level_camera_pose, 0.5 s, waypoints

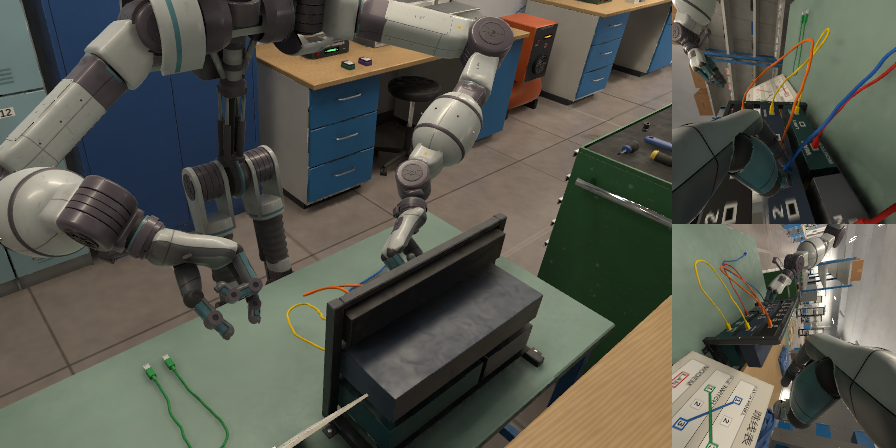R -122 583 589, 51 64 -58, 78 -5 63, 13, tips 21 35 153, 23 81 155, 9 54 93. L 219 780 903, 49 62 -61, 76 5 65, 0, tips 22 -44 153, 25 -73 155, 9 -55 79. Base. Camera 1710, 2 57 82, 100 -4 0
R469646397551564442578495563013t500500500i500500500m500500500 L555695476549562439576505565000t500500500i500500500m500500500 B500500500

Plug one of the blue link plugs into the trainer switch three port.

R470646397551564442578495563013t499500500m500500499 L557695473549562439575505565000t503472489i504528488
